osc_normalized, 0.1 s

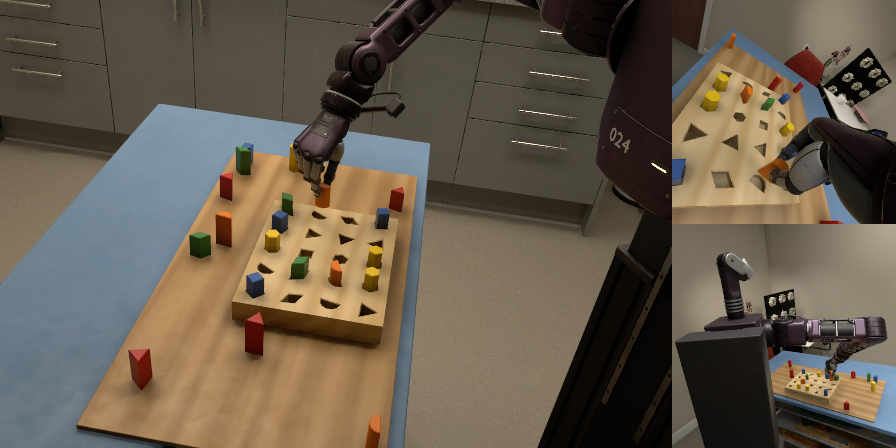R 338 -368 103, -1 1 -100, 84 55 0, 3, tips 13 28 104, 13 48 105, 5 38 53, -9 35 48, -18 34 43. Base. Camera 676 475 675, -33 -75 -58, -93 35 8

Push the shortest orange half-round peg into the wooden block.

[0.000, -0.007, -0.034, -0.015, -0.002, -0.008, 1.00, 0.000, 0.000, 0.000, 0.000, 0.000, 0.000, 0.000, 0.000, 0.000, 0.000, 0.000, 0.000, 0.000, 0.000, 0.000, 0.000, 0.000, 0.000]
